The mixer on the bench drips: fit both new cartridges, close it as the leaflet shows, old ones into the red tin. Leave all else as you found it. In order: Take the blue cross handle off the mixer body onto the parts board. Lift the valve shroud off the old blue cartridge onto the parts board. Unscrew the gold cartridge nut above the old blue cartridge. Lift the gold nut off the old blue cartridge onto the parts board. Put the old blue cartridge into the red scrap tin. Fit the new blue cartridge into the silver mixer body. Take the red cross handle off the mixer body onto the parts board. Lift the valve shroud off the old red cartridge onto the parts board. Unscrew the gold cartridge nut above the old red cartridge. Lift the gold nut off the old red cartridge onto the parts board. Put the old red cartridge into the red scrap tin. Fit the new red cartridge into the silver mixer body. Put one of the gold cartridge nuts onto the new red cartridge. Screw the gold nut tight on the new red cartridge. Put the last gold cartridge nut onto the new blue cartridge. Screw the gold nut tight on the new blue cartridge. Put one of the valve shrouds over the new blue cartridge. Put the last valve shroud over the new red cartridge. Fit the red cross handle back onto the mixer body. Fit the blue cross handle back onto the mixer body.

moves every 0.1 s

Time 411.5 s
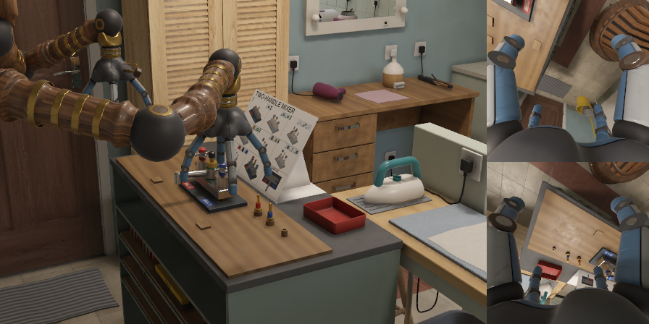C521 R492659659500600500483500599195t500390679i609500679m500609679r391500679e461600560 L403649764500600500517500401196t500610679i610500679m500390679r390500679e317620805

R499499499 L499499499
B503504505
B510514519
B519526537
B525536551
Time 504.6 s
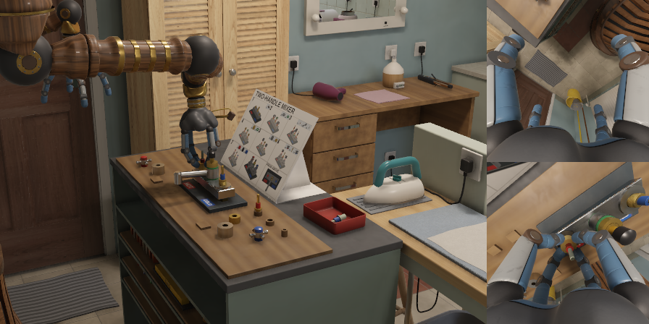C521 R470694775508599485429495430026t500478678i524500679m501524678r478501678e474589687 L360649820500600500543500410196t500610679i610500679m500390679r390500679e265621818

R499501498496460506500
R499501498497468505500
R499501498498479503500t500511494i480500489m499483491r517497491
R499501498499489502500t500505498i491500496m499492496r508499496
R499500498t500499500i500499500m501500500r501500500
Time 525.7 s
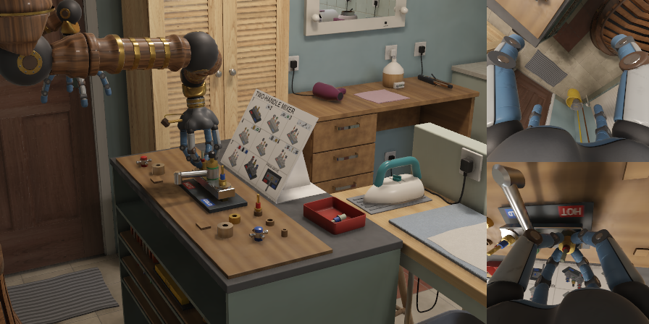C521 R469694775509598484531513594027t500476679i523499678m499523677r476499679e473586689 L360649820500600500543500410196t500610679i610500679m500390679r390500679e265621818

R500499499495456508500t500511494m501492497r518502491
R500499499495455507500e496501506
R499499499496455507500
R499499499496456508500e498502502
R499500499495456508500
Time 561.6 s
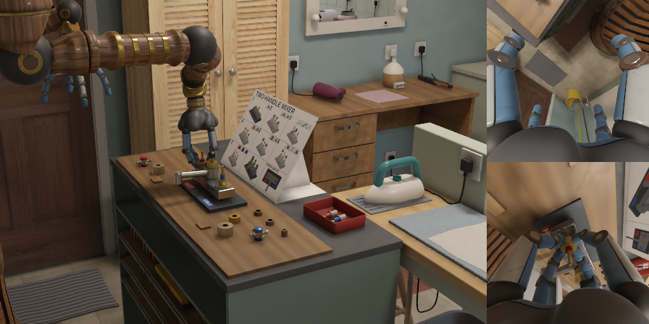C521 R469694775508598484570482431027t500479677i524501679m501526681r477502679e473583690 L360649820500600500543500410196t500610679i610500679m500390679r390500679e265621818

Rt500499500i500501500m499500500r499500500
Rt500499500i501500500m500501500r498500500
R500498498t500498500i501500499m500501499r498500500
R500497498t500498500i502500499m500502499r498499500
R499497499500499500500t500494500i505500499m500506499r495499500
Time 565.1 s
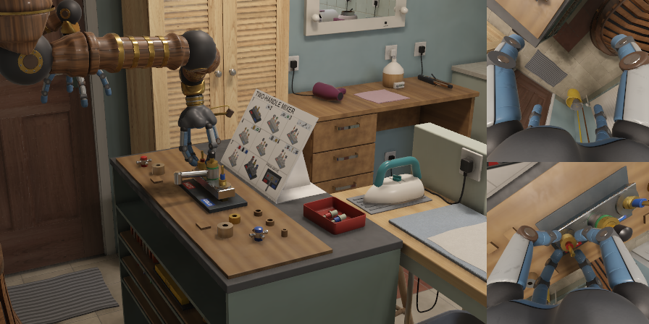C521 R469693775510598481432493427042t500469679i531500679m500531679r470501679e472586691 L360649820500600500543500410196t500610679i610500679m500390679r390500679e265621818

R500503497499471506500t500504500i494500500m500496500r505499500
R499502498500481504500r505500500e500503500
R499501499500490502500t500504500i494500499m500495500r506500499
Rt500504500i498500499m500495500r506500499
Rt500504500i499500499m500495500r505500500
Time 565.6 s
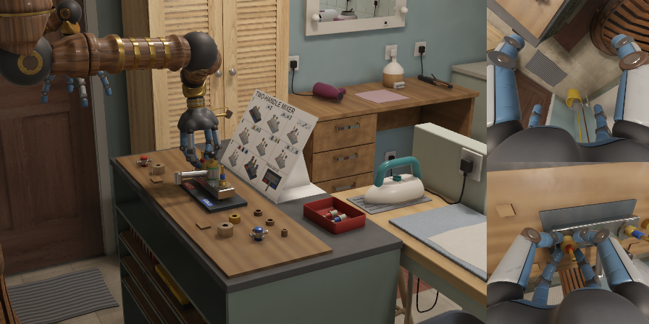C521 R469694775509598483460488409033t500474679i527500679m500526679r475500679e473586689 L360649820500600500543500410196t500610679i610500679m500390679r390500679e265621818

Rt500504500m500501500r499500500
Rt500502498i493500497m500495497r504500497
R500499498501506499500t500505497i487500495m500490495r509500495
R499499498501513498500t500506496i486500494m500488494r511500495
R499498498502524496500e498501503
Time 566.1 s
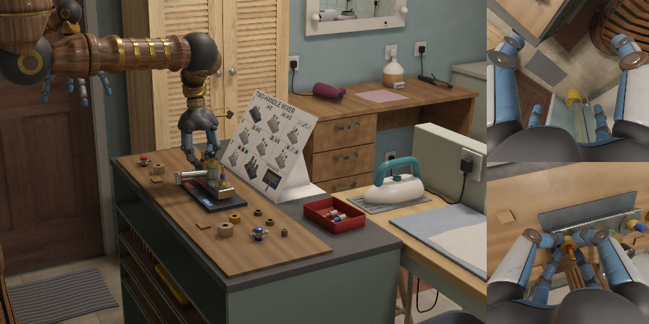C521 R469694775509598483450489414029t500476678i526500679m500524678r477500678e473587689 L360649820500600500543500410196t500610679i610500679m500390679r390500679e265621819

R499498499503535494500t500507497m500489495r511500495
R499498499504540493500t500508496i485501493m500488494r512500494e498500503
R499498498504543492500t500509496i484501492m499487494r513500494
R499498498504544492500t500509495e498500503
R499498498504544492500i484503491r513500493
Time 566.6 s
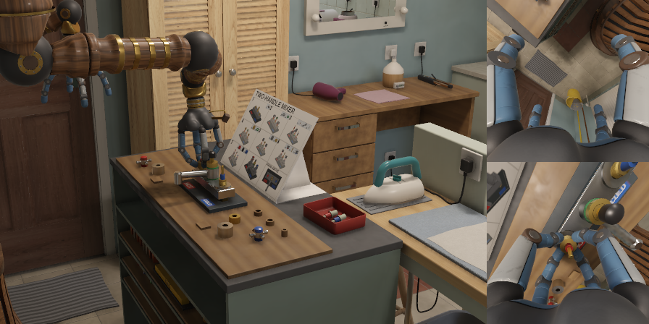C521 R469694775509598483402505481028t500475679i526498679m501523678r478500678e473586689 L360649820500600500543500410196t500610679i610500679m500390679r390500679e265621818

R499498498504544492500t500510495i484503492m499489495e498500503
R499499498504544492500
R499499498503544492500e496500505
R499499498504545493500
R499499499504544492500i486504493m499491496r515499492e497500504
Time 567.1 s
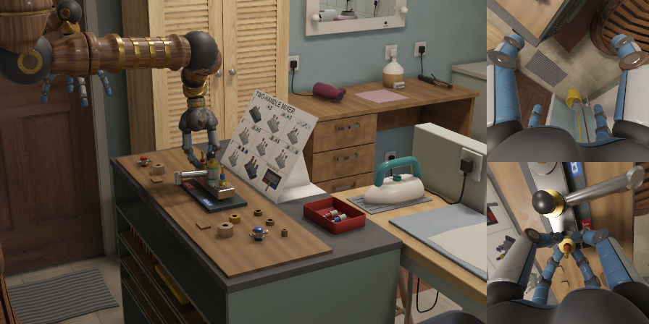C521 R469694775508598484424517563027t500475679i524498678m500522677r477500678e473586689 L360649820500600500543500410196t500610679i610500679m500390679r390500679e265620818

R499499498503544492500
R499499498504544492500e498501503
R499499499504544492500
R499499499504544492500t500511494i488503495r516498492e497501505
R499499499504544492500
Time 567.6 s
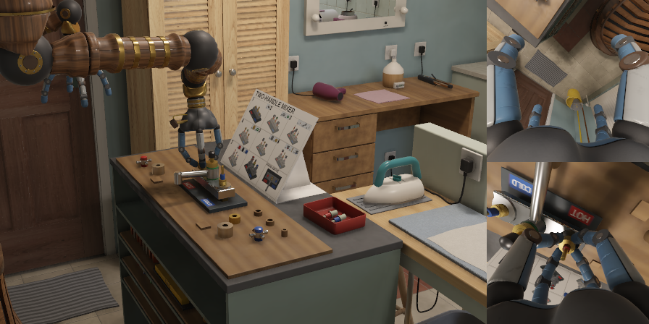C521 R470694775508598483501517599028t500475679i523499678m499523677r476499679e473586689 L360649820500600500543500410196t500610679i610500679m500390679r390500679e265621818

R498499499504544492500e497499505
R499499499503545492500
R499499499503544492500i490501496r518499491
R499499499504544492500e498502503
R499499499504544492500
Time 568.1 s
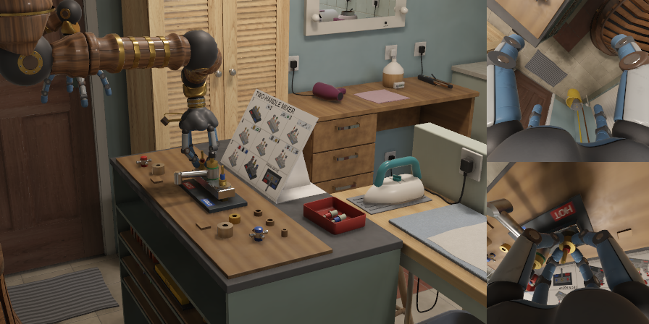C521 R470694775508598483577504563027t500476678i523501678m498524678r476499680e473586689 L360649820500600500543500410196t500610679i610500679m500390679r390500679e265621818

R499499499504544492500e497498505
R499499499504544492500i490499496m501488494r518499490
R499499499504544492500
R499499499504544492500e498501503
R499499499504544492500t499507497i490498495m500486493
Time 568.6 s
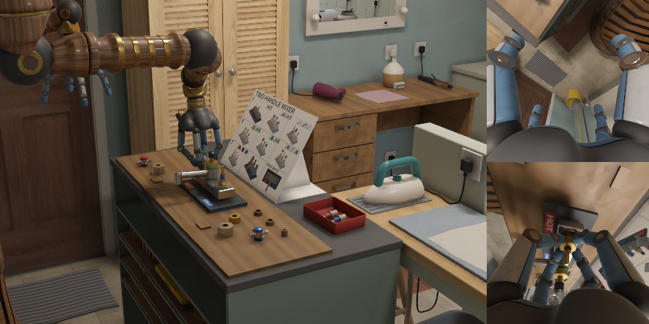C521 R469694775508598483598489483027t500478677i523501678m499525679r476500679e473585689 L360649820500600500543500410196t500610679i610500679m500390679r390500679e265621818

R499499499503543492500e496500506
R499499499503540493500
R499499499503532494500
R499499499502522496500t499506497i489499495r516497491e497499505
R499499499501512497500t500503499i495500498m499493497r508499497
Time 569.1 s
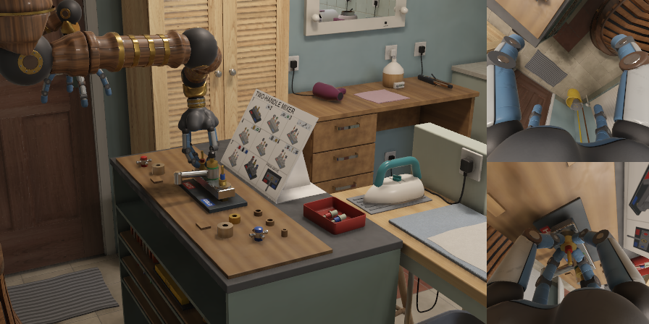C521 R469694775508598483569482430027t500478677i524501678m500525679r477501679e473584690 L360649820500600500543500410196t500610679i610500679m500390679r390500679e265621818

Rt500499500i499500500m499500500r499500500
R499498499i501500500m499501500
Rt500498500i501500499m499501499r498499500
Rt500498500i502500499m500501499r498499500
R499497498t500497500i503500499m500502499r497499500
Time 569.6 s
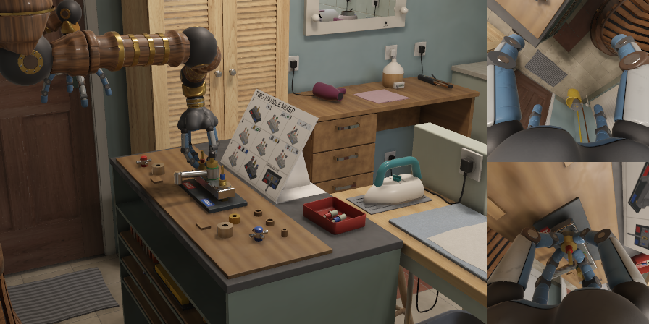C521 R469693775509598483568482429033t500475677i526501678m500528679r474501679e473584690 L360649820500600500543500410196t500610679i610500679m500390679r390500679e265621818

R499496499499496501500i503500500m500503500r497500500
R500496499498489502500
R500497499497479503500t500498501i502499501m500502500r497500500
R500496499496468505500t500497502r498499500
R499496499495461507500e496499505
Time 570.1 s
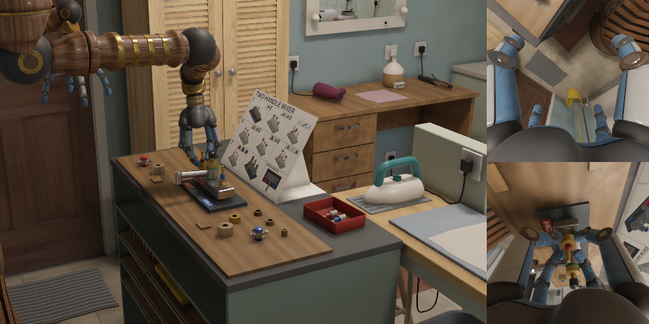C521 R469692775509598481591484463040t500471678i529500679m500531679r470500679e472584691 L360649820500600500543500410196t500610679i610500679m500390679r390500679e265621818

R499498499495458508500t500498501i501500500e496500505
R500499499496457508500
R500499498496456508500t500499500i501500500e499503501
R499499498496456509500t500499500
R499499499495456509500e497502503
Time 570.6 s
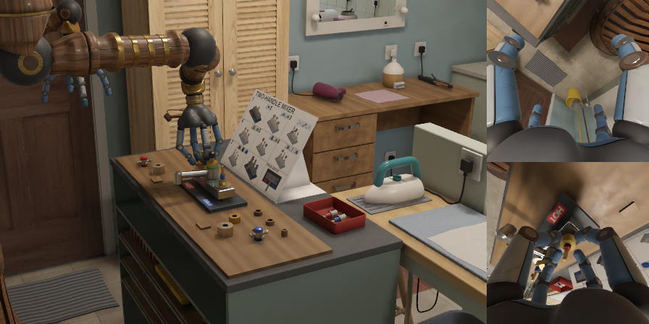C521 R469691775509598481589500545042t500470679i531500679m500531679r470500679e472584691 L360649820500600500543500410196t500610679i610500679m500390679r390500679e265621819

R500499499495456508500
R499499499496456508500e498503503
R499500498496456509500
R500499498495456509500e497502504
R500499498495457508500
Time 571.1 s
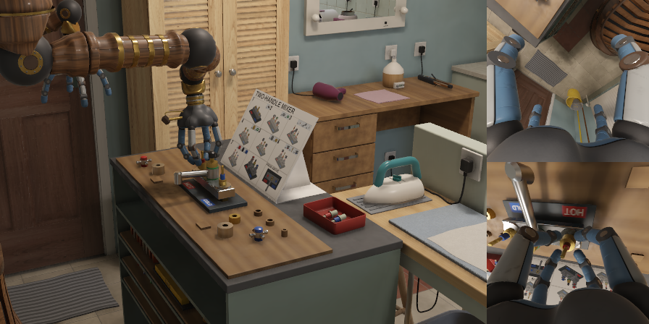C521 R469691775510598481522517596042t500469679i531500679m500531679r470500679e472585691 L360649820500600500543500410196t500610679i610500679m500390679r390500679e265621819

R499499499496457508500e498502502
R499500498496456509500
R500499498496456509500e498501504
R500499498496456508500
R499498499496456508500
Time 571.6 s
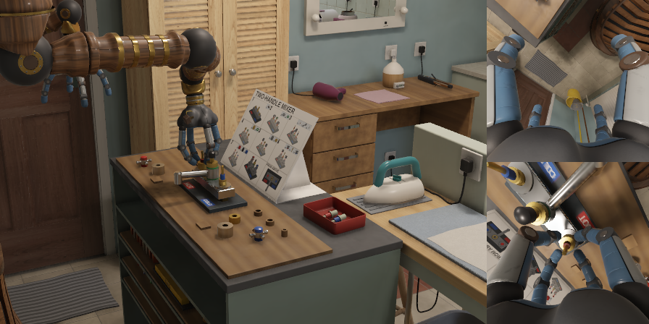C521 R469691775510598481440521577042t500469679i531500679m500531679r470500679e472585691 L360649820500600500543500410196t500610679i610500679m500390679r390500679e265621818

R499499499495456509500e497503503
R500499499495456508500
R500499499496456508500e498500502
R499500498496456509500
R500499498496456509500e498501503
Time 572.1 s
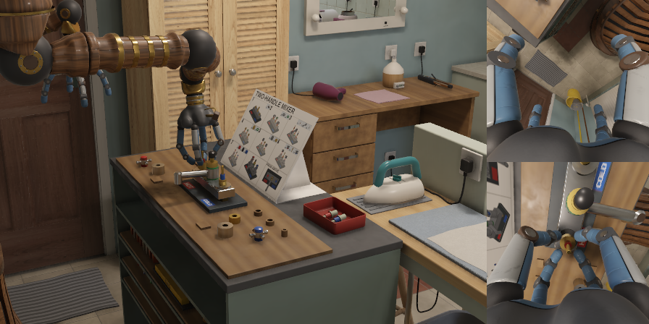C521 R469692775509598481401510502042t500469679i531500679m500531679r470500679e472585691 L360649820500600500543500410196t500610679i610500679m500390679r390500679e265621818

R499499498496456508500
R499498499496456508500
R499500498496456509500e499503501
R500501499497458509500
R500503498498460508500e500504500
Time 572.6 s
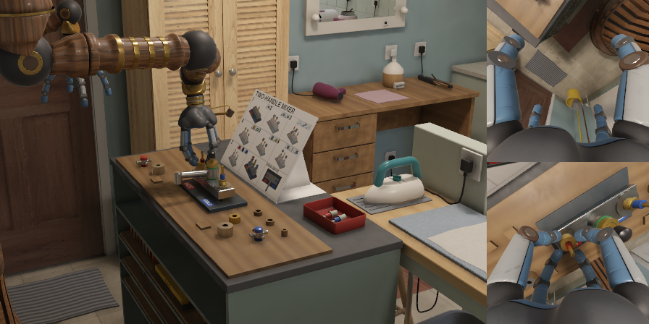C521 R469692775509598481433492427042t500469679i531500679m500531679r470500679e472586690 L360649820500600500543500410196t500610679i610500679m500390679r390500679e265621819

R500504497499467506500t500505500i495500500m500494500r506500500
R500503498499477504500
R499502498500487503500t500505500i495500500m500494500r506500500
R499500499500495501500t500505500i495500500m500494500r506500500
Rt500505500i499500500m500494500r506500500
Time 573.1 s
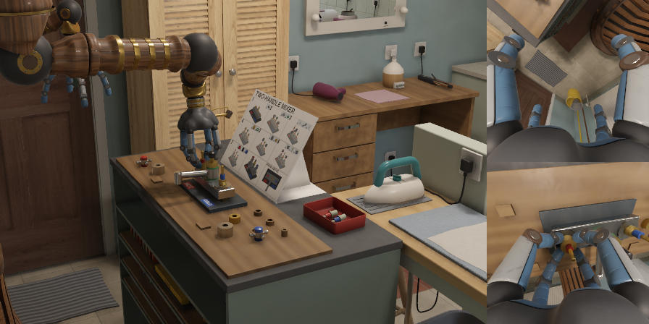C521 R469694775509598483459488409029t500476679i526500680m500525680r476500680e473587689 L360649820500600500543500410196t500610679i610500679m500390679r390500679e265621818

Rt500502499i497500498m500496498r503500498
Rt500505497i491499495m500491495r508500495
R500500498501503500500t500509495i485499493m500486492r513500493
R500499499501510499500t500507496i488500495m500488494r510500495e498498502
R499499499502519497500i489500495
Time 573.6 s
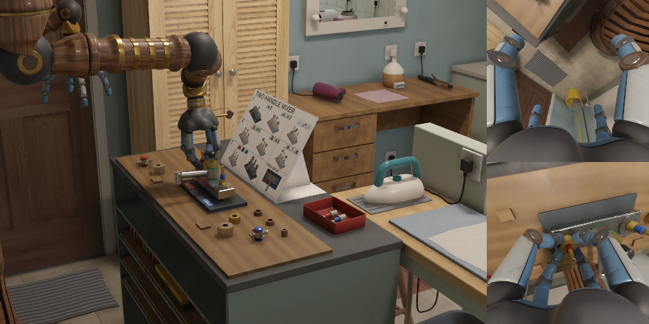C521 R469694775508598483449489415027t500476679i525500679m501524679r478500679e473587689 L360649820500600500543500410196t500610679i610500679m500390679r390500679e265621818

R499499499503530494500r511499495
R499499499503539493500t500508496i487500494m499487493r512499494e497502504
R500499499504543493500t500509495i485501493m499486493r513499493
R500498499504544492500t500510495i484502492r514499493e498501503
R499498498504544492500m498487493r513499493
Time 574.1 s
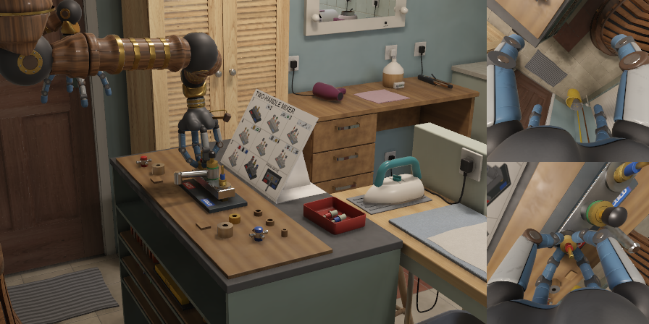C521 R469694775508598483403504475027t500476679i525499679m501522678r478500678e473587689 L360649820500600500543500410196t500610679i610500679m500390679r390500679e265621818

R499499498504544492500e498500503
R499499498504544492500t500511494m498488494
R499498498504544492500e498501503
R499498498504544492500
R499499499504544492500i487502494m500490496r515500493e497500505
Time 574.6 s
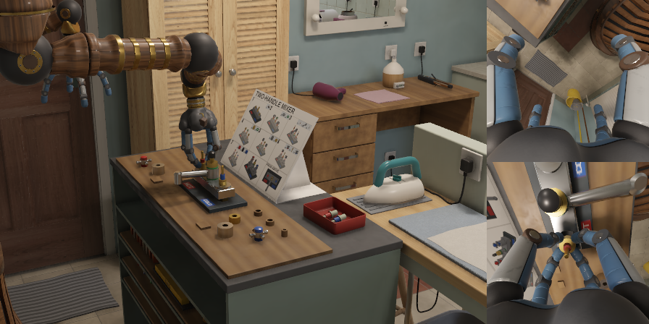C521 R469694775508598483420516557026t500475679i523499678m499521677r477499679e473587689 L360649820500600500543500410196t500610679i610500679m500390679r390500679e265621818

R499499499504544492500
R499499498504544492500e498501503
R499499498503544492500
R499499498503544492500r517499491e497502504
R499500498504544492500
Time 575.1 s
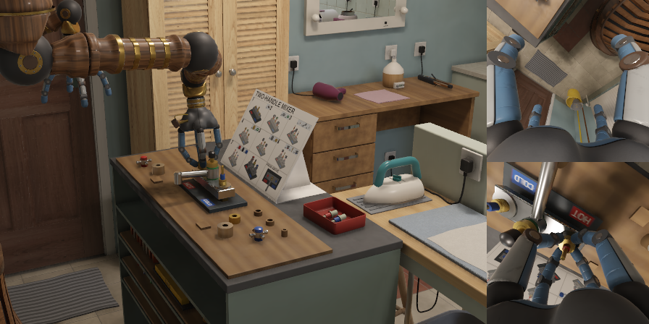C521 R469694775509598483494517598027t500476679i522499678m499522678r476500680e473587689 L360649820500600500543500410196t500610679i610500679m500390679r390500679e265621818

R499499498504544492500e498501503
R499499498504545492500
R499500499504545492500i490502495m502488494r518498490e497499504
R499500499504544492500
R499500499503544492500
